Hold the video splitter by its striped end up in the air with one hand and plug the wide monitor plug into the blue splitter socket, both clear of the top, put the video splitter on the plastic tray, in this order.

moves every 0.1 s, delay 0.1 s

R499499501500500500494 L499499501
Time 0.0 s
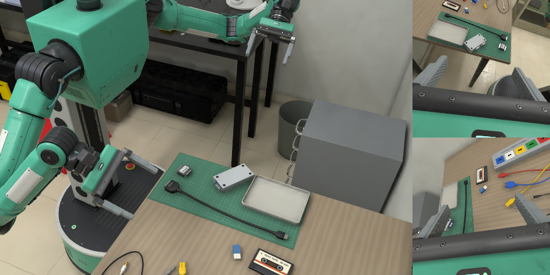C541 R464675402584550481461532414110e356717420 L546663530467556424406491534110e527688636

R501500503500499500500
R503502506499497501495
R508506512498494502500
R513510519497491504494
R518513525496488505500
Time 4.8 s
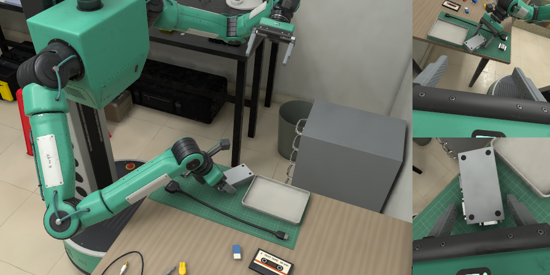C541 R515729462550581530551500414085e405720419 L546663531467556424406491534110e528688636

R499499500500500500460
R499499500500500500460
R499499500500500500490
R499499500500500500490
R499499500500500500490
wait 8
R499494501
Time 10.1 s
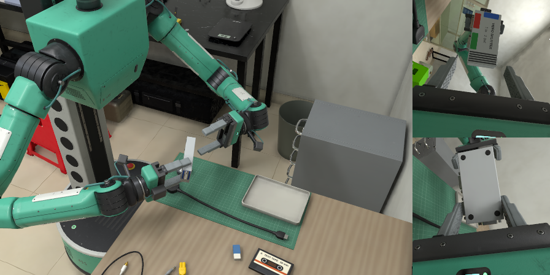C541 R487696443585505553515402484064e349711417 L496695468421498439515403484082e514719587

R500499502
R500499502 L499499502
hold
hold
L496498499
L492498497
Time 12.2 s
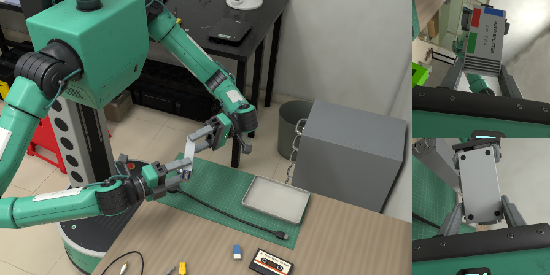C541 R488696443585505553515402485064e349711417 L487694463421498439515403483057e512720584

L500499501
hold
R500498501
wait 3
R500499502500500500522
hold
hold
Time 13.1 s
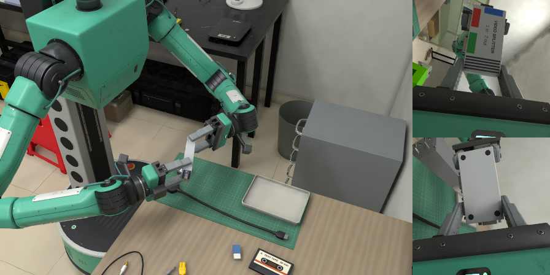C541 R488696443585505553515402485083e350710417 L487694463421498438515403483057e512720584

R499499501
R497499500
R493498497
R488498495
R483499492501501501500 L499499502500500499500
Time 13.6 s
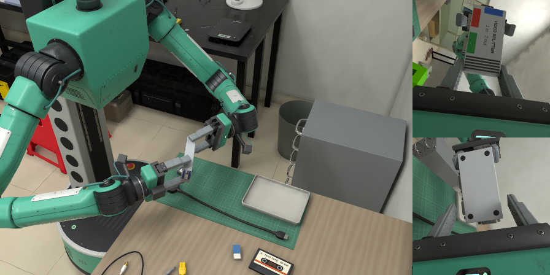C541 R487696443585505553515402484086e348710417 L487694463421499438515403483057e512720584

R482500492503502504500 L499500504500499497500
R484501495505503508500 L499501506501498494500
R489502501506504511500 L498503509502498490500
R494504506508505513500e490459478 L498505513503497486500
R497505508509506515500e496450472 L498506515504496484500
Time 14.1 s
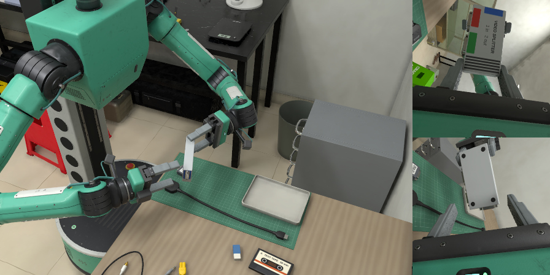C541 R478697440586512549527407475086e338697413 L486695465423510437504402480057e517716589

R498505508509507516500e502442469 L498506515504495483500
R499505510509506515500 L498507515504495482500
R499505510509506515500 L498506516504496482500
R498505509509506516500e517447478 L499505516504496483500
R497504509508506516500e513467487 L499506516504495483500
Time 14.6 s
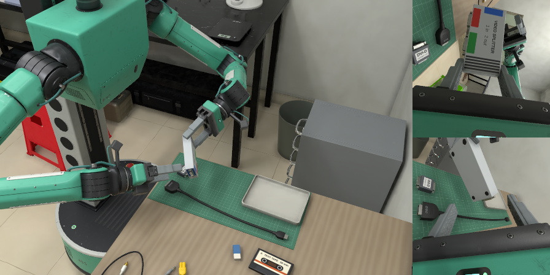C541 R478700444585530543548424456086e343665398 L486699473438539432474408470057e526705599

R497504509509506515500 L499506515504495483500
R497504510509507515500 L498505515505496483500
R497505509509508514497 L499505516505496482500
R498504508508510513500 L500505517504496482500
R499504507507513512497 L500505517504495482500
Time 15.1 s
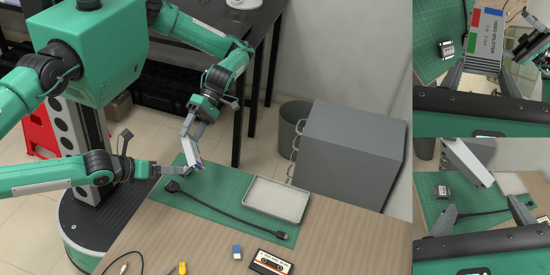C541 R477703448580546538559448438083e346666397 L486703481461563432450424459057e532695603

R499503506506515510500 L499505516505495482500
R500502502505516509500 L500505516505496482500
R503502499505516509500 L500504516504496483500
R506502497505516509496 L500504517504495483500
R508503496505516509500 L500504517505495482500
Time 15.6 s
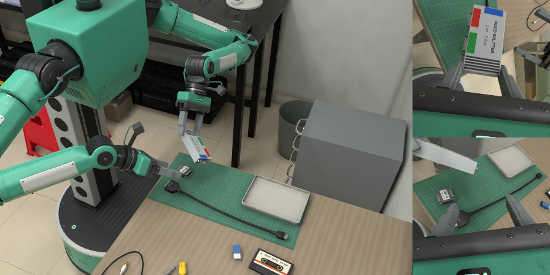C541 R478705449579558520546466418076e351684400 L486706489491577437432448447057e534689601

R508503497505516509497e529536506 L501503516505496482500
R507503498505516510500e533532505 L501503516505496482500
R506502500505516510500e535529505 L500503517505495482500
R504502502505517509500e536527506 L499503518504495482500
R502503504504517509496e536524507 L500502517504496483500
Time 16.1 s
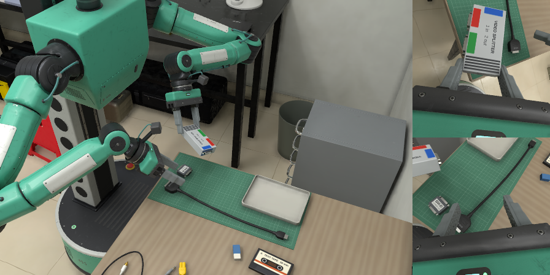C541 R482707447571570504523481404073e367701403 L486709498523580445425479437057e536685592

R501503506504516509500e536521507 L500502515504496485500
R499502507505516509500e536519508 L500501512504497488500e502486481
R496502508505516509500 L499501508503498492500e504483485
R494502509505516509495 L500500505501499495500e502486491
R492503510505516510500e531504503 L499499503
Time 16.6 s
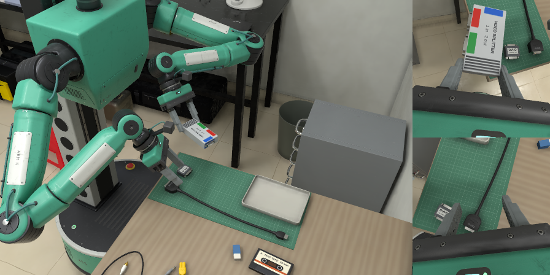C541 R481709450558581491495493400064e385710408 L486710504544576452427499432057e537679583

R491502510505516510500e528492495
R489502510505516509500e525486492 L499499501500500500500
R486502510505516509496e522485491
R485502511505516510500e521484491
R486504510505515509500e517485493
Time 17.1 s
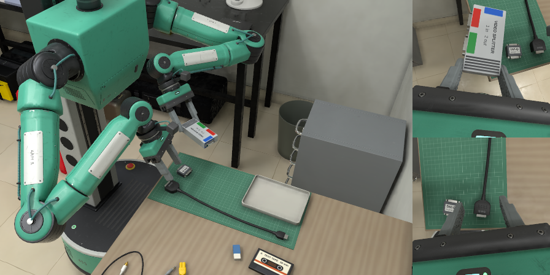C541 R475711455539591484465499406060e398704404 L486710504544576452427500432057e537679583

R490509508504513508500e511489495
R494513504503511506500e505492496
R498516502503507504500e499492495
R500517501502504503500e496492493
R501514500e496492494
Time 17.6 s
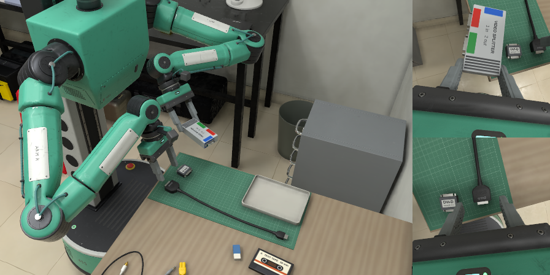C541 R472718458525595484448500415060e401699402 L486710504544576452427500432057e537679583

R501509500500500500500e496495497
Re498498499
hold
hold
R501504500e498498498
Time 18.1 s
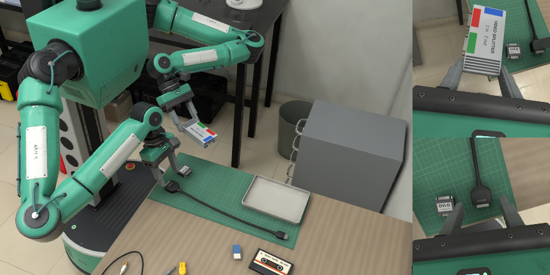C541 R473721457525596484447500415060e400697401 L486710504544576452427500432057e537679583

R502511500e497497497
R502517499501500499500e494495497
R502519499e493498499
R502514500e496501500
R501509500
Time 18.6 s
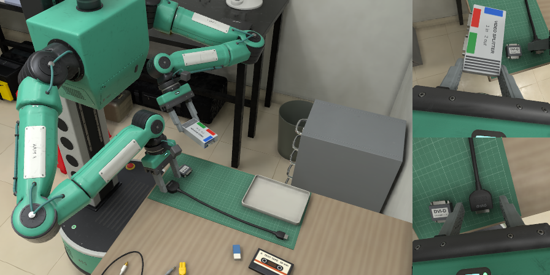C541 R474728457525596485447501415060e397696400 L486710504544576452427500432057e537679583

hold
R499501501
hold
R500499501500501500460
R500499501500501500460
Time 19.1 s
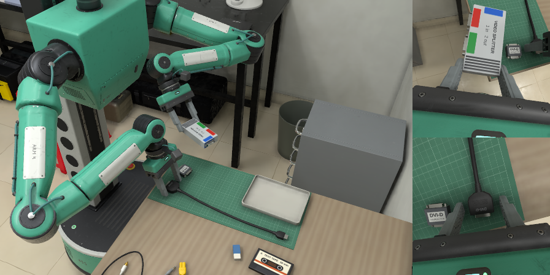C541 R474731457525596485447501415058e397697400 L486710504544576452427500432057e537679583

R499499501500500500460
R499499501500500500490
R500499501500500500490
R500499501500500500490
hold
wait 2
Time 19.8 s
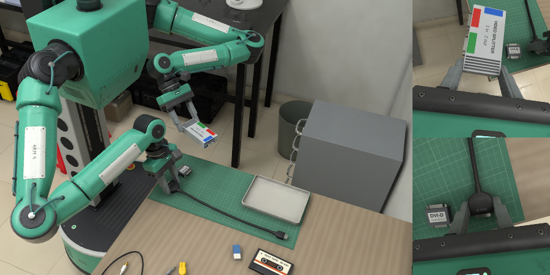C541 R474731457525596485446501416039e397697400 L486710504544576452427500432057e537679583

hold
R499496501 Le502494501
R500491501 Le503489500
R502483499 L499499499e503487497
R506477497499501500500 L498499497e502488494
R514473494499504500500 L496499495e501490491
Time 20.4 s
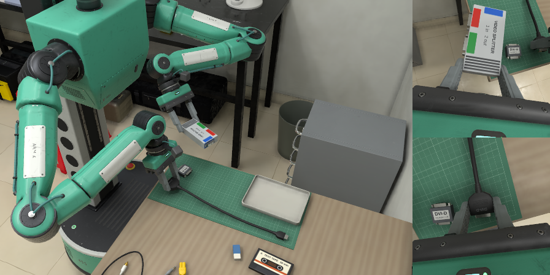C541 R475724456525596485446501416039e399694399 L486710503544576452427500432057e538674581

R522472492500506500500e526485497 L495498492e499489488
R531473491500507500500e532471494 L493499489e499484482
R537476490499509500500e536468496 L492499486e499478478
R540480495499510500500e539468500 L492499482e498478475
R538484501500510500500e539467503 L493499480e495487478
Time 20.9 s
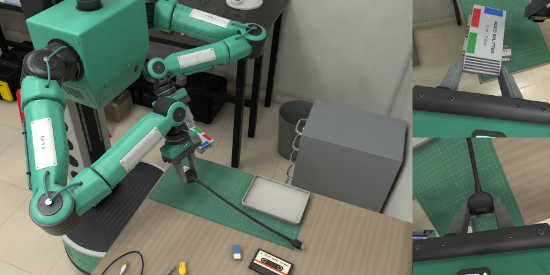C541 R493711451522596481434500425039e417681398 L483710496544576452427500432057e537665570

R531488507500508500500e535476506 L494498482e494496483
R523491512499506500500e529485508 L495498485
R512495515e521491507 L496498490
R504497515500501499500e514491505 L497498495
R500499511500501499500 L498499498
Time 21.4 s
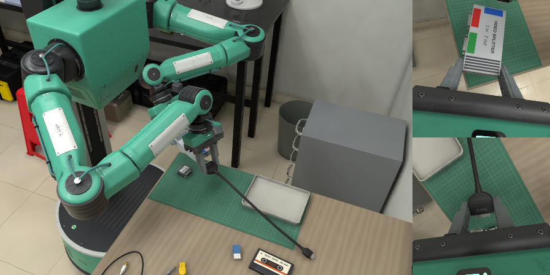C541 R503708456520596479427500431039e430672401 L481710488544576452427500432057e535664563

R499498507
hold
hold
hold
R499499503500500500500
R498500504
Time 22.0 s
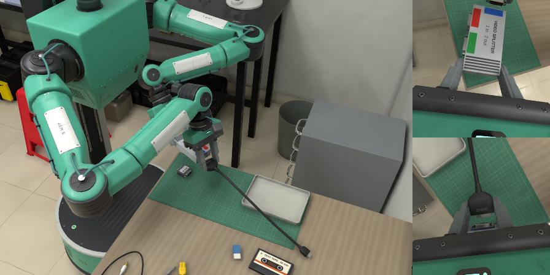C541 R503708459520596479427500432039e432671402 L481710488544576452427500432057e535664562

R497500505501501500500e501497500
R497500506e502494500
R498500506e503492500
R498500505e503491500
R498500503501500501500
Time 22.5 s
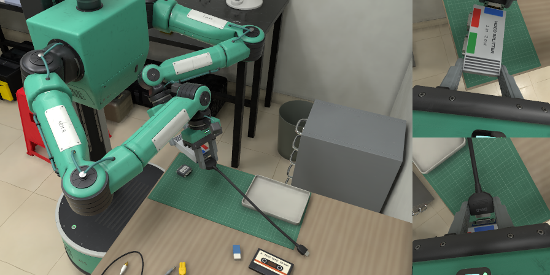C541 R502709461520596479426501433039e433668402 L481710488544576452427500432057e535664562

hold
R500499501500500500500 L500498501
hold
hold
R499498502499500500500
R498497503
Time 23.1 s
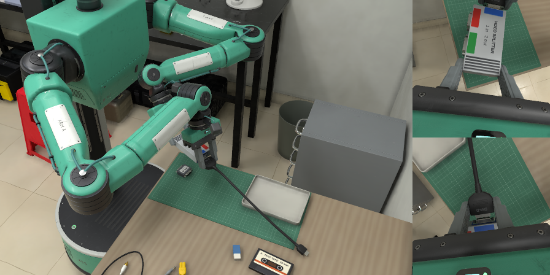C541 R502709461519596480426501433039e433668402 L481710488544576452427500432057e535664563

R498497503499500499500
hold
R498499503
R497499503
R496499505
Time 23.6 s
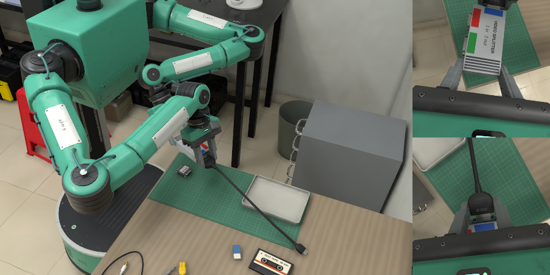C541 R501708462520596479426501433039e433668402 L481710488544576452426500432057e535664563

R495499507
R494499508
R493498509
R492498509
R492499510
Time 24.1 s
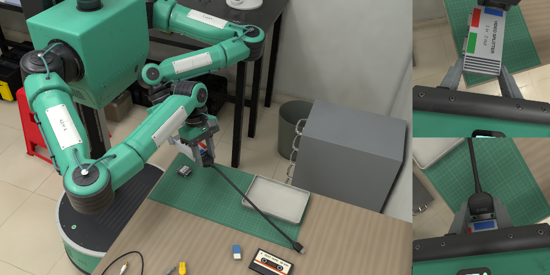C541 R500708463521595478426501433039e434668402 L480710489544576452426500432057e535664562

R492499511e503497501
R493499510e504492501
hold
hold
R497498504e501496500
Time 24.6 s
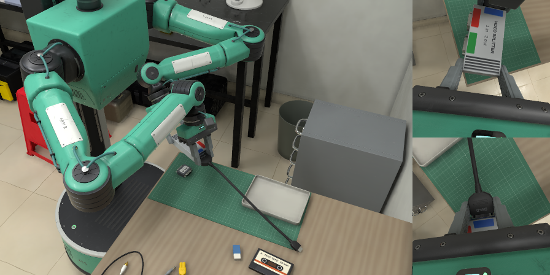C541 R499708464521595477425501433039e434666402 L479710490543577453426500433057e535664562

R501498501e501493500
R503498499e500494499
R503499498
R503499497
hold
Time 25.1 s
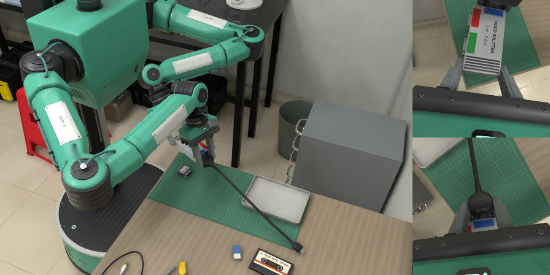C541 R501708463520596479426501433039e434664401 L481710488544576452426500432057e535664563

R501499499
hold
hold
R499499501
R498499502499500500523
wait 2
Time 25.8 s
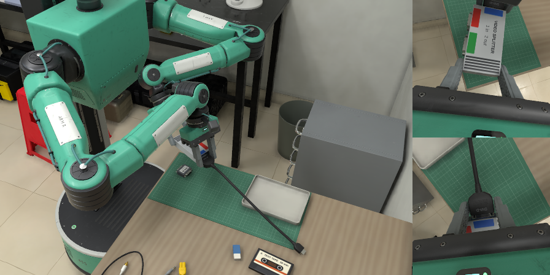C541 R501708463519596479426500433062e434664401 L481710488544576452427500432057e535664563

hold
R500498501
R500495500
R501492499
R501486496
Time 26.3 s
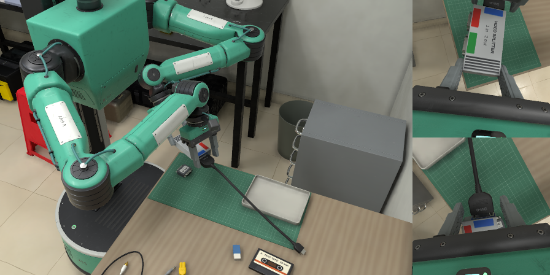C541 R501707462519596479426500433062e434663401 L481710488544576452427500432057e535664563

R500481492499500499500 L500499500
R494479487498500498500 L506499497499501499500
R487480481496500496500 L513498494499503499500
R479483475494500495500 L523498489499505499500
R472485471493500494500 L532498484498507499500
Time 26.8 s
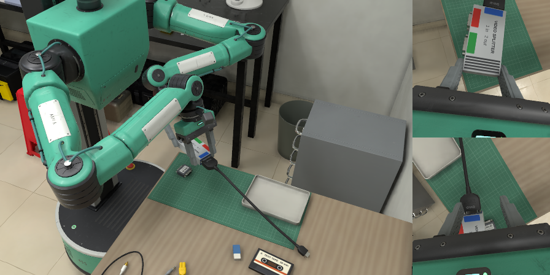C541 R496697453525593473426500433062e425658396 L487710485542576450424500435057e537662568

R469486470493500494500 L540498480498509499500e511490533
R469486470492500494500 L544498478498509499500e509488530
R471488473493501494500 L546498478498509499500e506491525
R475490477494500495500 L546500478498508499500e505494521
R482493484495500497500 L546502478498505499500e503499514
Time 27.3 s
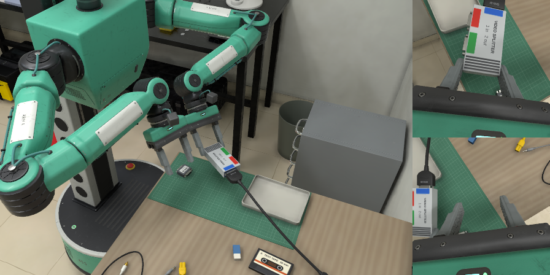C541 R481691437535586462426500433062e401654389 L510711473534575443414500449057e541657582

R489495491497500498500 L546505478498503499500e501500506
R495497496 L546508479e500502501
L546509479e499503496
L541511480499498499500e498506491
L535513482499495499500e496511485
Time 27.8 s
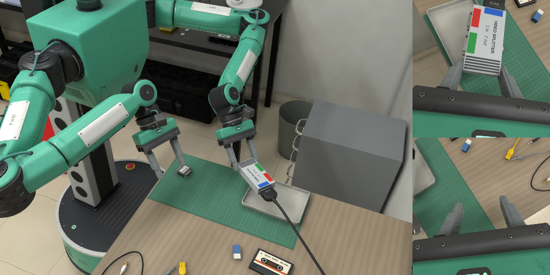C541 R478689434537584460426500433062e396653388 L533715462532574441413500451057e541658582

R499499502 L526515485499493499500e495513483
L518514489499492499500e495512485
L510511494499493499500e496510488
L505507497499495500500
L501503499
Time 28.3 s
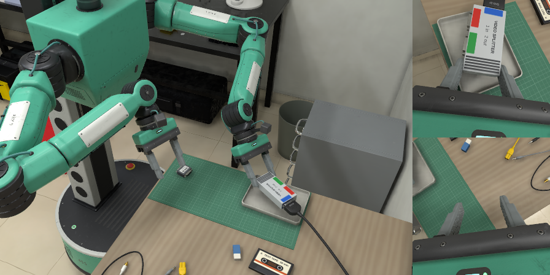C541 R478690435537584460426500433062e396654388 L544723455540574446420500441057e539663574

hold
hold
hold
hold
L499500501499497499500
L498501501499495499500
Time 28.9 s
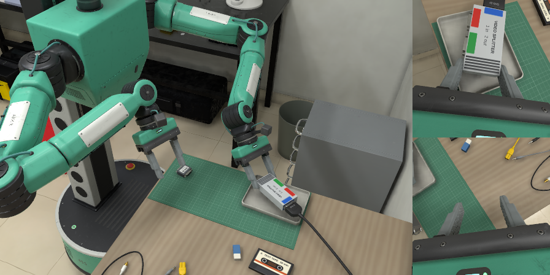C541 R478690435537584460426500433062e396654388 L544723455540574446420500440057e539663574

L496503500500493499500
L496505499500491500500
L496507499499493500500
L498507501499496500500
L499507502500498499500
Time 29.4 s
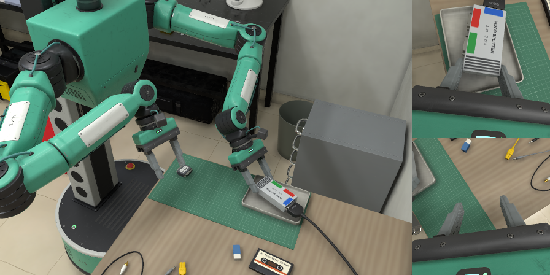C541 R478690434537584460426500433062e396654388 L543727454547574452429500430057e537667570

L499507501
L499506501
L499504501
hold
L500501501500500501513
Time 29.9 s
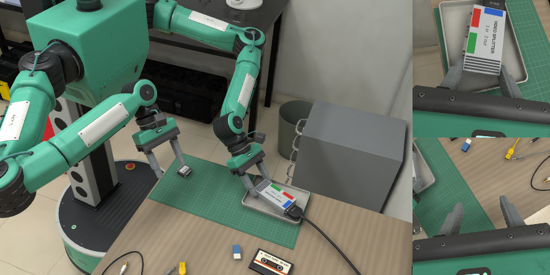C541 R478689435537584460426500433062e396654388 L543730454549573452429501429057e536669569

hold
hold
hold
L499499502
hold
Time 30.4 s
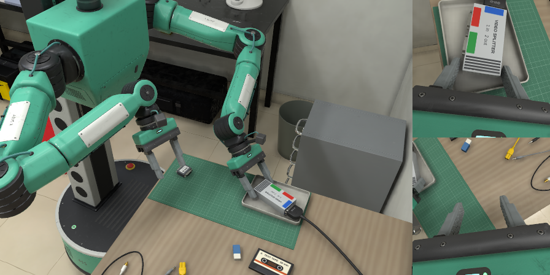C541 R478690434536584460426500433062e396654388 L543731454548573452430500429070e536670569

hold
hold
L499495501
L499491502
L497483504
L495476506e504484504
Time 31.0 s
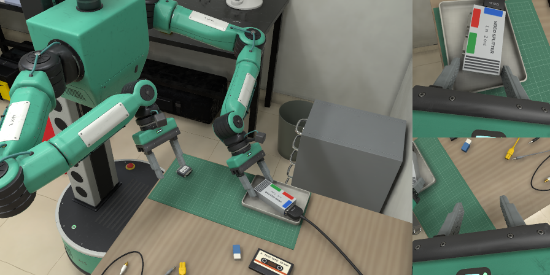C541 R478690435537584460426500433062e396654388 L543729455548573452429500429070e536669569

L491467510
L487461513
L486461515
L487465515
L490474512
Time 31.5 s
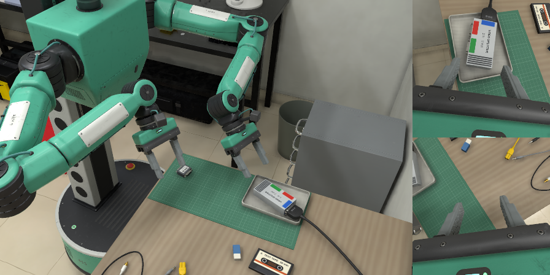C541 R478689435537584460426500433062e396654388 L537710460548573452429500429070e539657575

L493483507e501490502
L496492503e500494499
Le500497499
hold
hold
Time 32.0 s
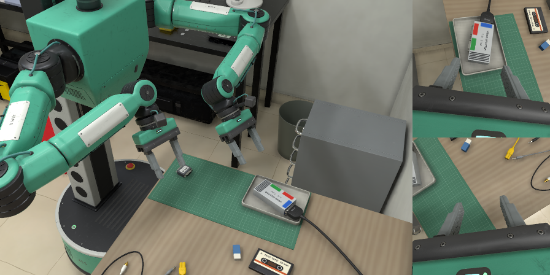C541 R478690435537584460426500433062e396654388 L534704463548573452430500429070e540654576

hold
hold
hold
hold
hold
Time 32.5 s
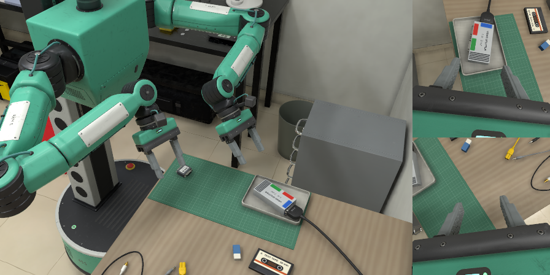C541 R478690435537584460426500433062e396654388 L534704463548573452430500429070e540654576

hold
hold
hold
hold
hold
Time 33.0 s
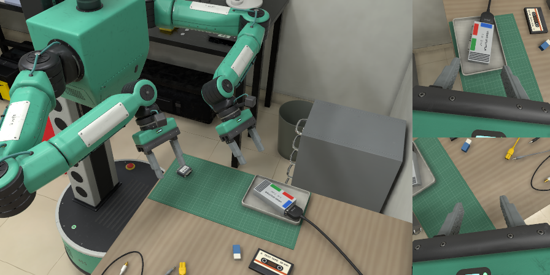C541 R478690435537584460426500433062e396654388 L534704463548573452430500429070e540654576

done
